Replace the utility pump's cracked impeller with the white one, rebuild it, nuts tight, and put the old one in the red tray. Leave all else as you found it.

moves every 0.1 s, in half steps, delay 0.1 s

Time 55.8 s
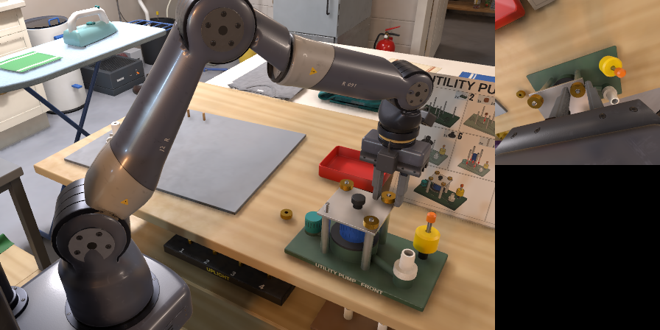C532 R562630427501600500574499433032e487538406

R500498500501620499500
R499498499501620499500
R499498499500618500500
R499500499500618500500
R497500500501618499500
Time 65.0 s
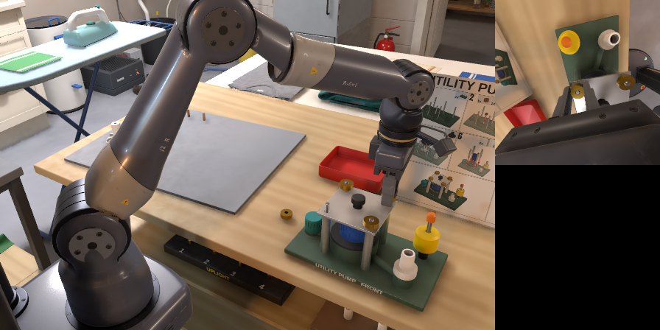C532 R563630427502600500463501407024e487538406

R493500499497382500500
R494498497497382500500
R494498497497380500500
R494498497497382500500
R494498497497380500500
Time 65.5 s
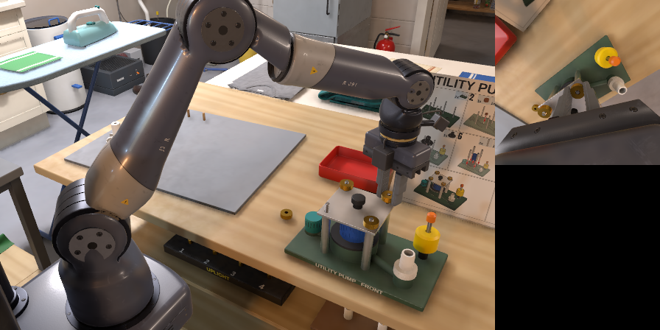C532 R563630428502600501567500426024e487538406

R496498496497380500500
R496498496497382500500
R496498496499382499500
R496498496497382497500
R497498494497380497500
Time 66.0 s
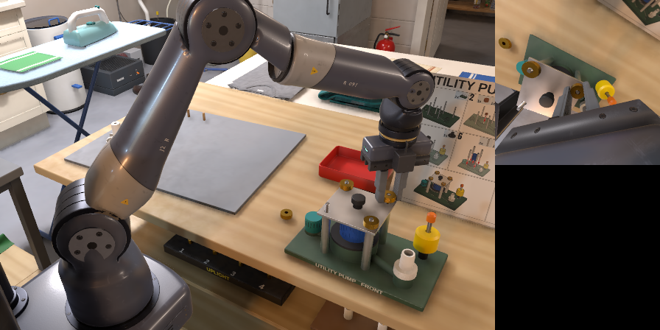C532 R562630428501600501596499527024e487538406

R498498496499382499500
R498498496499384499500
R498498496499402499500
R500498497499424499510
R500498497499456499508
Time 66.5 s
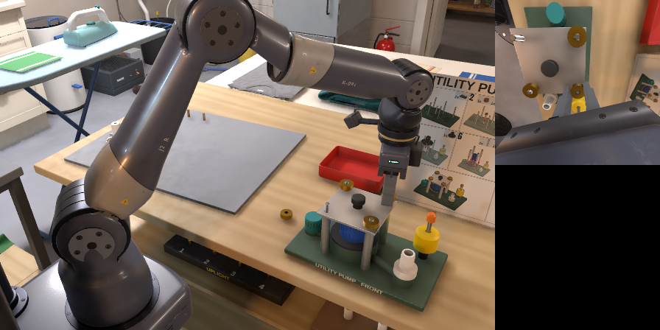C532 R562630428501600500524499597024e487538406

hold
hold
hold
hold
R497500500500508500500
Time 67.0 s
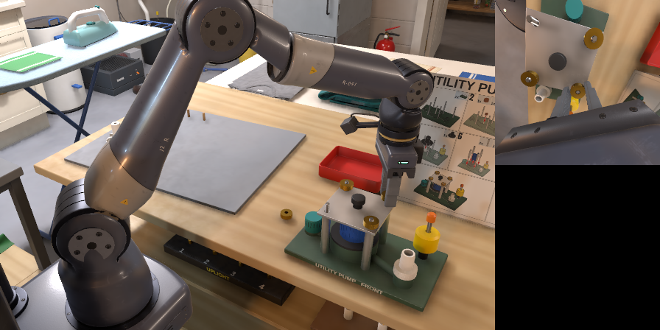C532 R562630427501600500504500600032e487538406

R497500500500550500500
R499500499500594500500
R500498500500614500500
R500498500500620500500
R497498500500620500500
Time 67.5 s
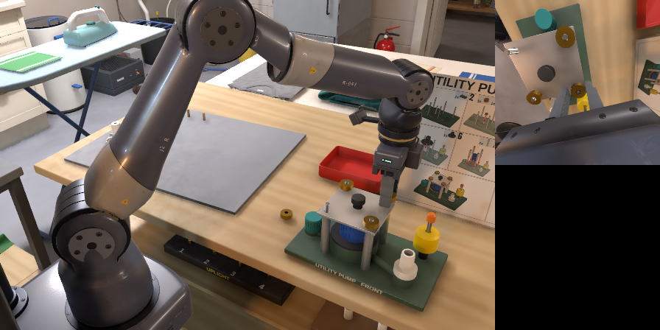C532 R562630427501600500559500581032e487538406

R497500500501618499500
R499500499501620499500
R499498499500618500500
R499498499500618500500
R500500500500618500500
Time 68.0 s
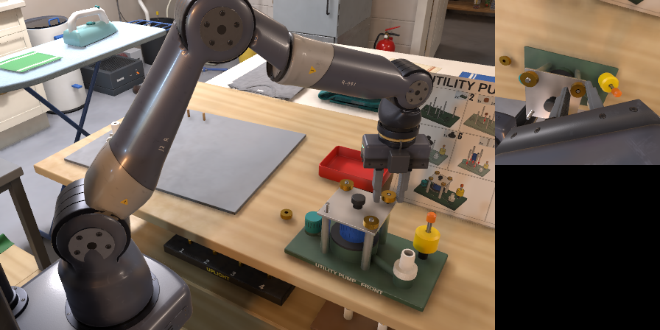C532 R562630427501600500598499481032e487538406

R500500500503620500500
R499498499501620499500
R499498499500620500500
R497498500501620501500
R497500500503622500500
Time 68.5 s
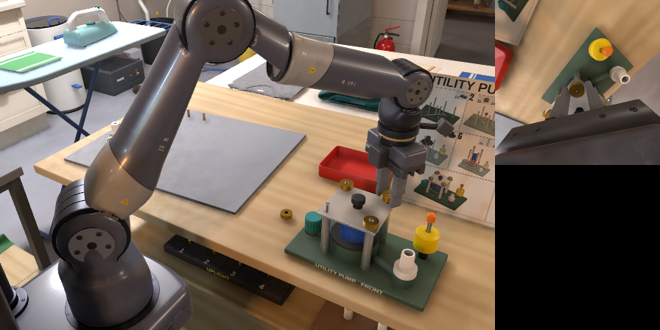C532 R562630427501600500528499404032e487538406

R499498499501618499500
R500498500500620500500
R500498500500620500500
R499500499500620500500
R499500499501618499500
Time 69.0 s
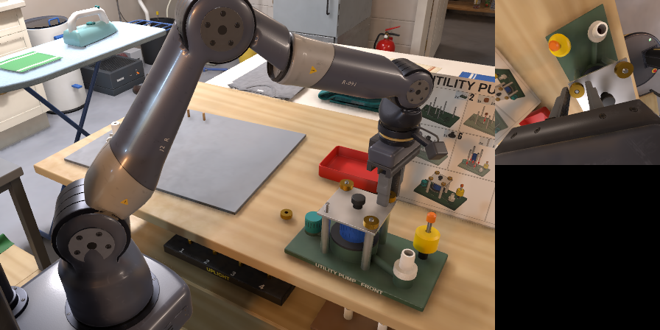C532 R562630427501600500424501435032e487538406

R499500499501620499500
R497498500500618500500
R497498500500618500500
R500498500501614499500
R500498500501600499500
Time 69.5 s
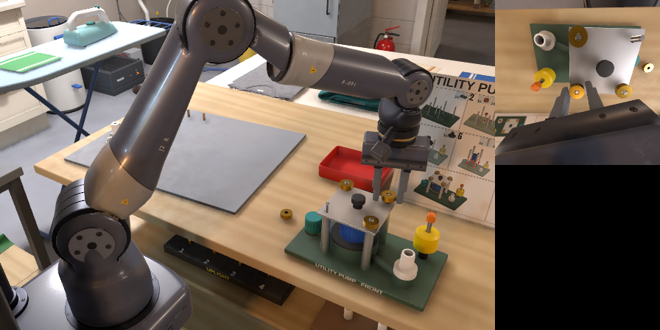C532 R562630427501600499408501538032e487538406

R499498499500576500468
R499500499500542500500
hold
R499500499500502500500
hold
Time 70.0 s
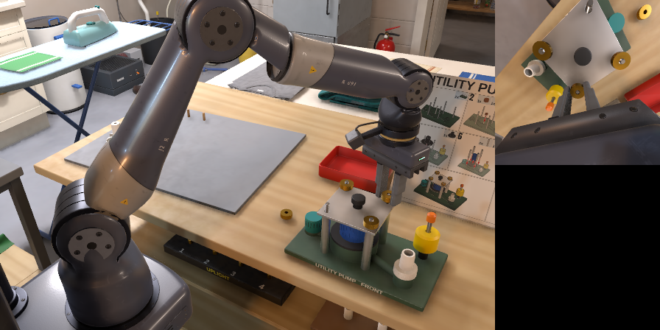C532 R562630427501600500443501582024e487538406

hold
hold
R499500499500452500500
R499500499500404500500
R497500500500388500500
R497500500500386500500
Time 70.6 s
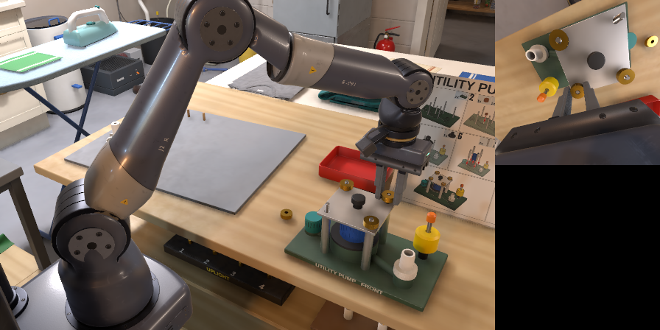C532 R562630427502600500413501549024e487538406

R497500500499386501500
R497500500499386501500
R497500500500384500500
R496500502500386500500
R494500500499386499500
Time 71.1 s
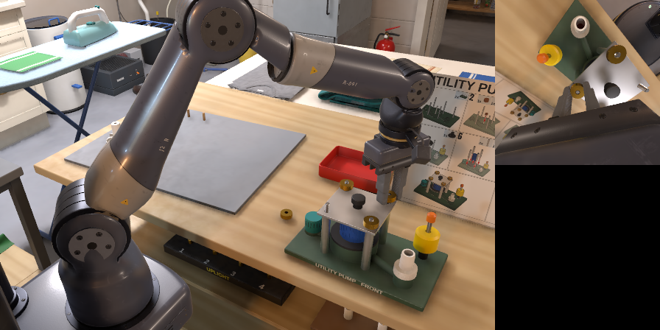C532 R563630427501600500415501447024e487538406

R494500500499384499500
R494500500499384501500
R494500500499384501500
R493500499499384501500
R493500499499386501500
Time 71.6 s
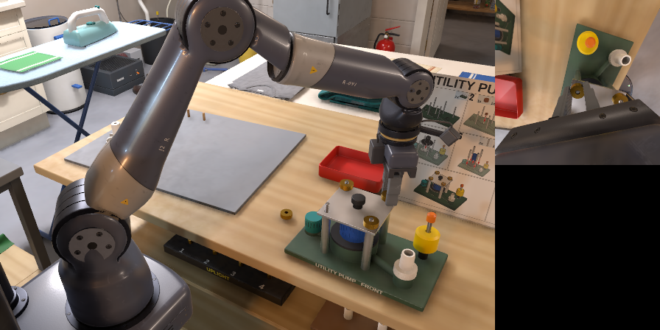C532 R563629428502600501507500400024e487538406

R494500497497384500500
R494500497497386500500
R494500497497388500500
R494500497497386500500
R496500496497384500500
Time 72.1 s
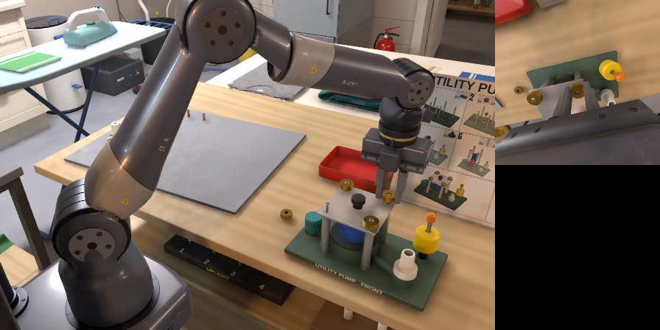C532 R563629428501600501591499458024e487538406

R496500496497384500500
R496500496497388500500
R497500497499386499500
R497500497499384499500
R497498497499392499500
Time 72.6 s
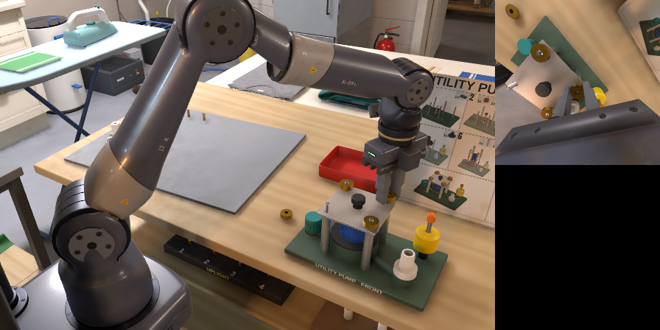C532 R562629428501600500580499560024e487538406

R497494497499432501500
R499492499499476501500
R499492499500496500500
hold
hold
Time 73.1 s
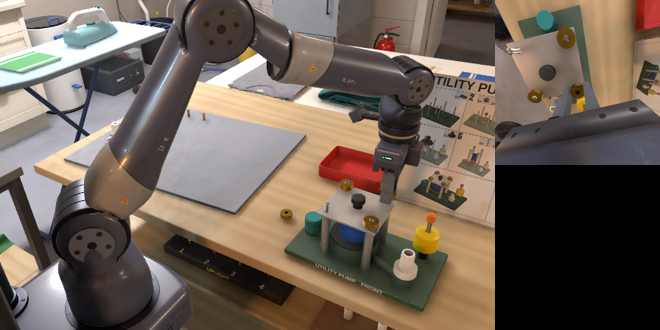C532 R562628428501600500548499587024e487538406

hold
R499488499
R499476499
R496462499500508500500
R489454500500516500500
R471460508500530500500
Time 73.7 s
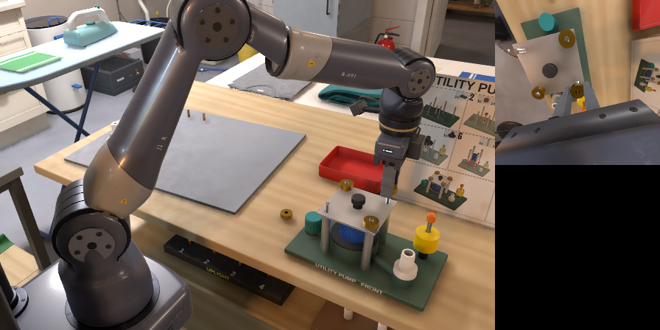C532 R562624427501600500551499586024e485536405

R445476515500544500500
R419492523500560500500
R399502527500572500500
R392508529500578500500
R392514529501578501500
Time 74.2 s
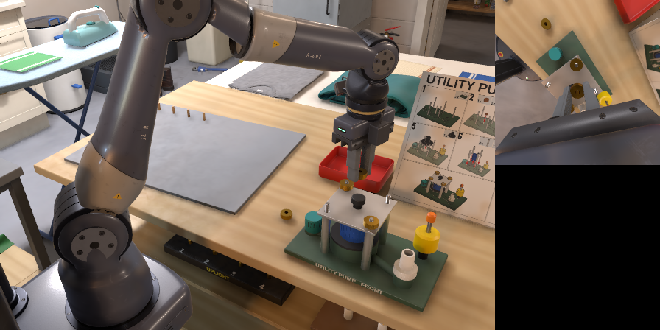C532 R545619432502600500584499554024e471529405

R401524528501576501500
R413538523501572501500
R429560519501574501500
R440580515501576501500
R450592513500578500500
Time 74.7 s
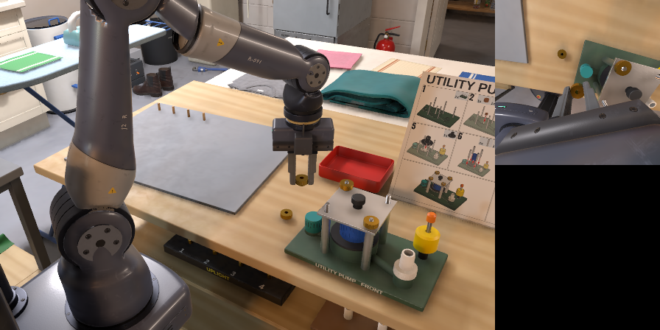C532 R520628439502600500599498487024e458524404

R454596512500578500500
R465588509503570500500
R475580507503560500500
R487558502500538500500
R494538500500520500500
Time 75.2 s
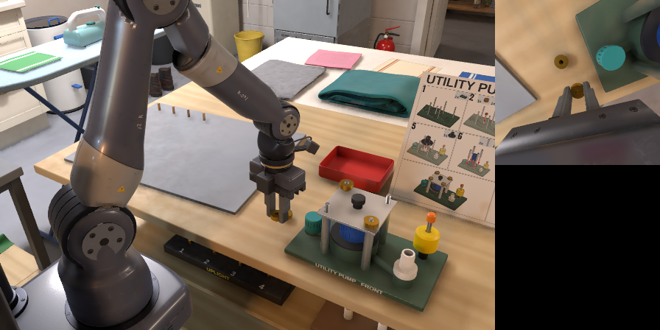C532 R509653442501600500570499428024e466528412

R499524499
R499518499
R500510500
hold
hold
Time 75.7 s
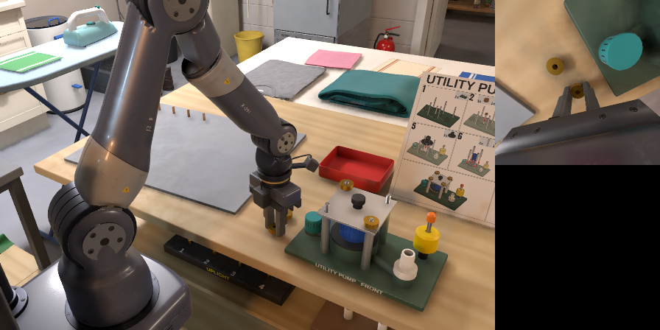C532 R509660442501600500563499422024e470531416

R501500499500500500516
hold
R499500499
hold
R499494499500502500500
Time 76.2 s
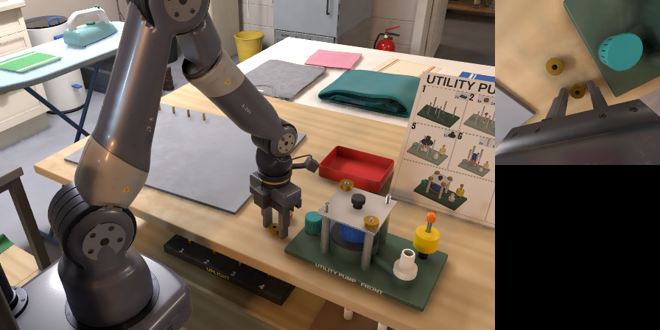C532 R509660442501600500563499422040e471531416

R501472499500506500500
R501446499500518500500
R508428494500554500500
R515420487500590500500
R522418482500606500500
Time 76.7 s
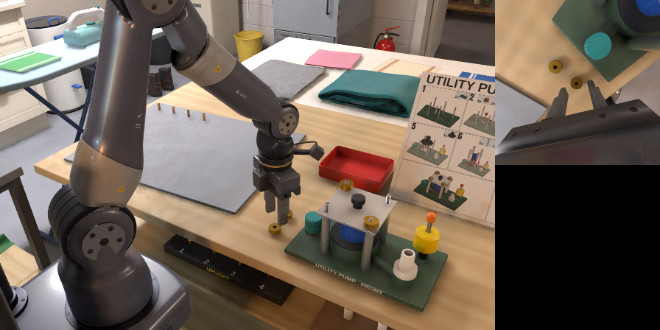C532 R510648441501600500538500408040e464527411

R527420479500608500500
R530424476500606500500
R534428472500606500500
R542436466501608499500
R551446460501608499500
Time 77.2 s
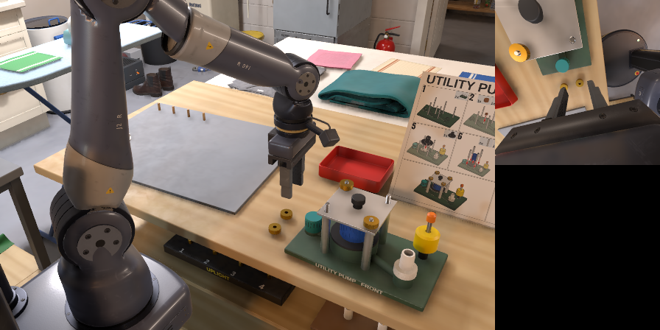C532 R518627435501600500442501419040e455523402

R559460454500606500500
R563474449500606500500
R564480448500606500500
R564482448500606500500
R567484448500608500500
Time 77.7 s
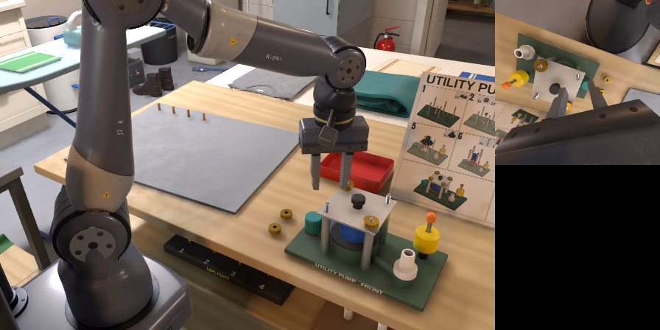C532 R535618421501600500400501507040e460524399

R564488448500604500500
R555502455499592499500
R542516466499578499500
R522528482499552499500
R508532491500528497500
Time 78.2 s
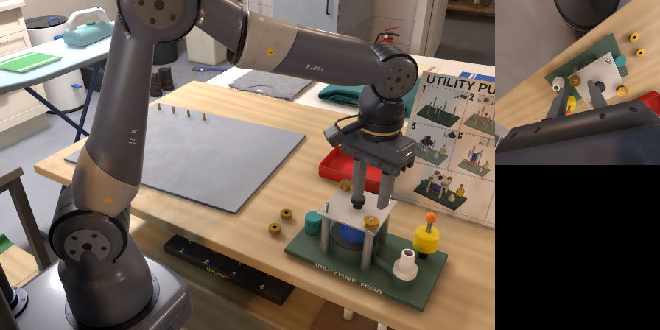C532 R550618410501600500439501579040e471528397

R500522497501510499500
R499506501500502500500
R499500501
hold
hold
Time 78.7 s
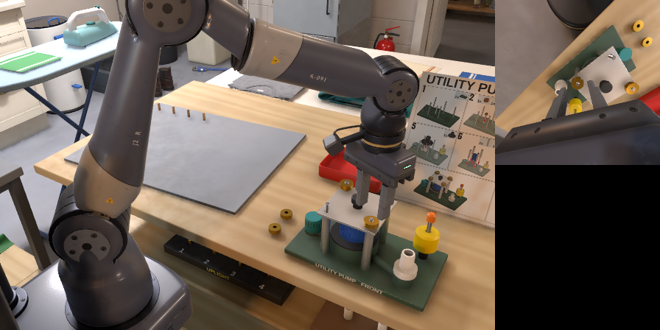C532 R550622410501600500445501584040e474529397

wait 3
R499520499
R500542500
R500544500
R499530501
R497516500
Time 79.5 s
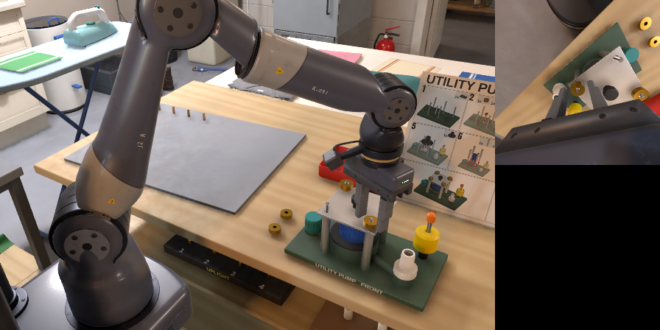C532 R550630410501600500445501584040e476530398

hold
hold
R499498499500500500460
hold
hold
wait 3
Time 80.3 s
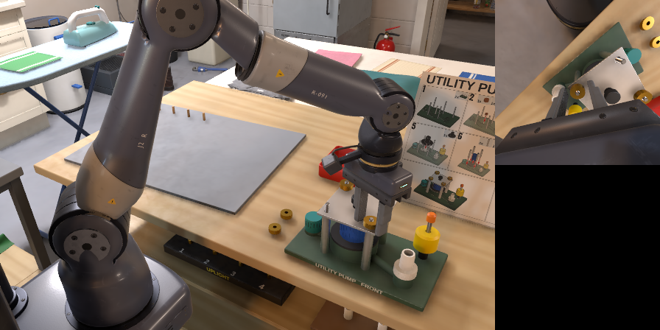C532 R550631410501600500445501584040e477531398

hold
hold
hold
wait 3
R500500500500454500500
R500500500500408500500
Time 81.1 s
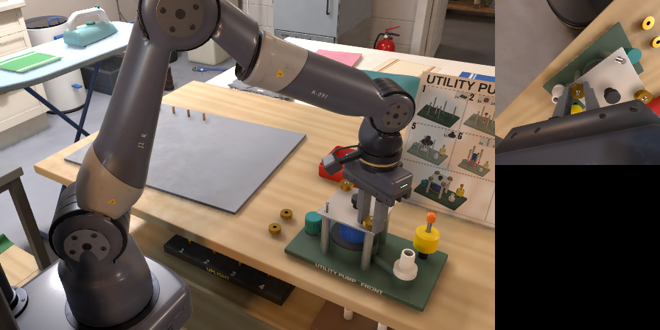C532 R550631410501600500445501584024e477531398

R500500500500388500500
R499500501500390500500
R499500501500390500500
R499500501500388500500
R496498502500388500500
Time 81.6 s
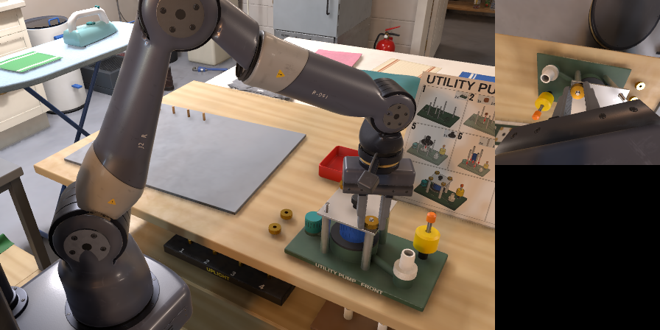C532 R550631409501600500400501503024e477531398

R496498502499388499500
R496498502497388500500
R496498502499388501500
R494498500499390501500
R494498500499388501500
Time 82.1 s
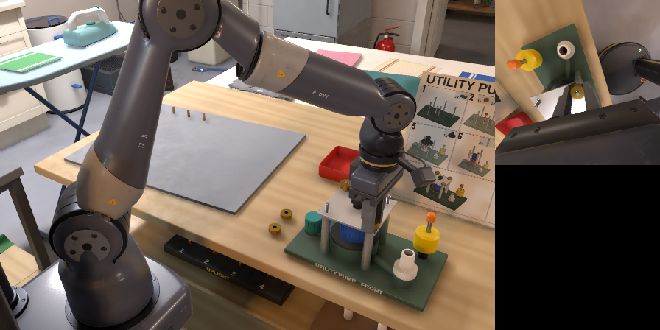C532 R551631410502600500447501415024e477531398

R494498500499390501500
R493498499499386501500
R493498499497388500500
R494498497497388500500
R494498497497388500500
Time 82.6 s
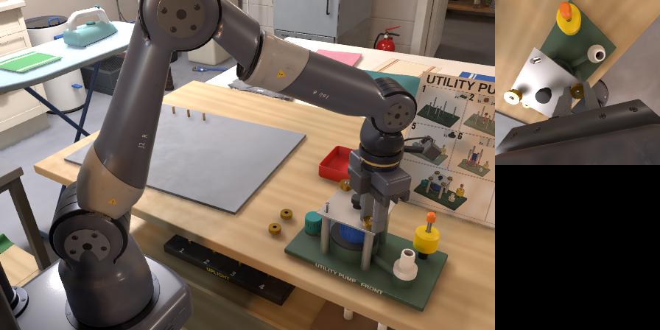C532 R551631410502600501546500411024e477531398

R494498497497388500500
R496498496497388500500
R496498496497390500500
R496498496496388499500
R497498494497388497500
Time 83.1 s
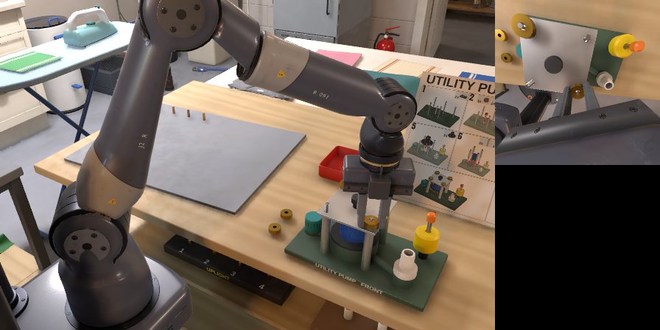C532 R550631410501600501600499495024e477531398

R497498494499390499500
R498498496499392499500
R498498496499410499500
R498498496499432499510
R500498497499460499508
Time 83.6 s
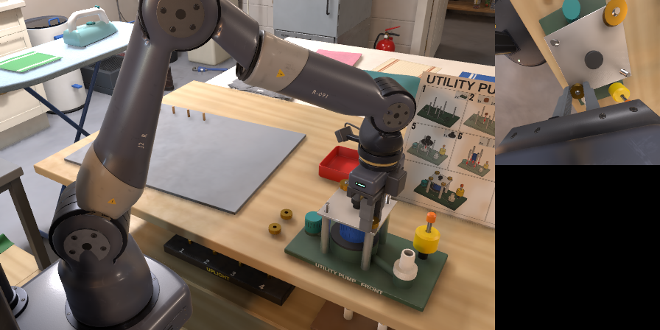C532 R550631410501600500559499581024e477531398

hold
R500500500
R499500499500508500500
R499500499500546500500
R499500499500588500500
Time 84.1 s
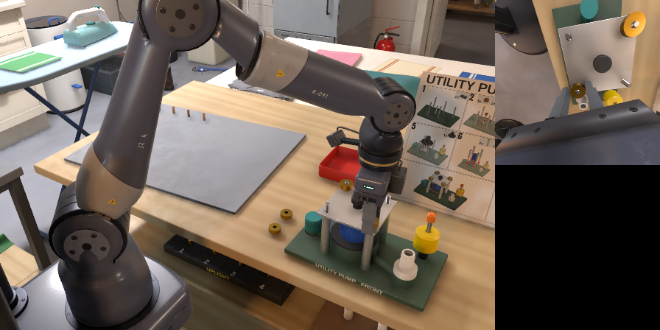C532 R550631410501600500546500589032e477531398

R500500500500610500500
R499498501500610500500
R499498501501612499500
R499498499501612499500
R499500499500610500500
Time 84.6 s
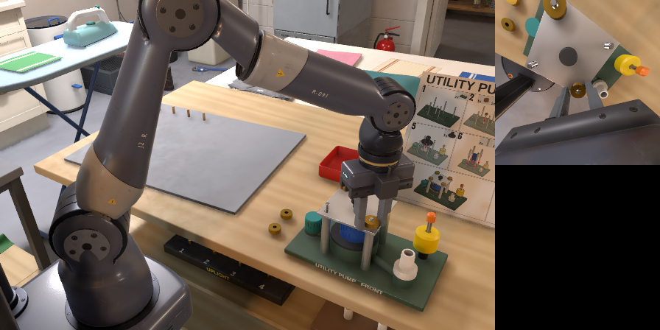C532 R550631410501600500599499514032e477531398

R499500499500612500500
R500500500500614500500
R500498500500612500500
R499498501500612500500
R497500500501610499500
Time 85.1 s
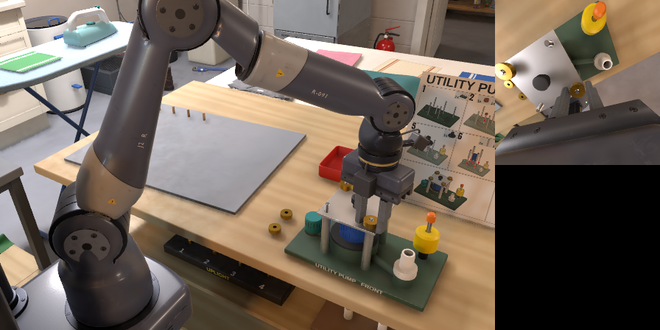C532 R550631410501600499562499422032e477531398

R499500499501610499500
R499498499503614500500
R500498500501612501500
R500500500500610500500
R500500500500612500500
